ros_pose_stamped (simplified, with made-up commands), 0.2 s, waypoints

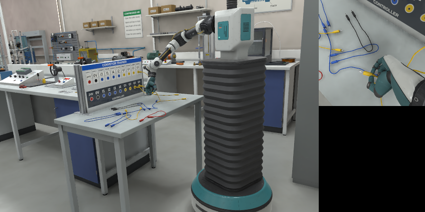R 286 -500 853, -3 74 -68, 50 -58 -65, 1, tips 18 35 106, 19 57 108, 6 45 63, -10 43 56, -22 42 51. Base. Camera 1356 1169 1256, -54 -81 -25, -82 57 -6
pose: {position: {x: 0.2862, y: -0.4997, z: 0.8526}, orientation: {x: -0.884, y: -0.241, z: -0.092, w: 0.391}}
gripper: {position: 0.0007}
thumb: {thumb_x: 0.0176, thumb_y: 0.0350, thumb_z: 0.1062}
index: {index_x: 0.0190, index_y: 0.0566, index_z: 0.1082}
middle: {middle_x: 0.0061, middle_y: 0.0447, middle_z: 0.0629}
ring: {ring_x: -0.0100, ring_y: 0.0432, ring_z: 0.0557}
little: {little_x: -0.0219, little_y: 0.0419, little_z: 0.0508}
base: {forward: 0.0000, left: 0.0000, turn_left: 0.000}

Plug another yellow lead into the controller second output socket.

pose: {position: {x: 0.3065, y: -0.5073, z: 0.8472}, orientation: {x: -0.907, y: -0.162, z: -0.138, w: 0.363}}
gripper: {position: 0.0000}
thumb: {thumb_x: 0.0189, thumb_y: 0.0396, thumb_z: 0.1044}
index: {index_x: 0.0198, index_y: 0.0511, index_z: 0.1055}
ring: {ring_x: -0.0101, ring_y: 0.0435, ring_z: 0.0555}
little: {little_x: -0.0215, little_y: 0.0419, little_z: 0.0508}
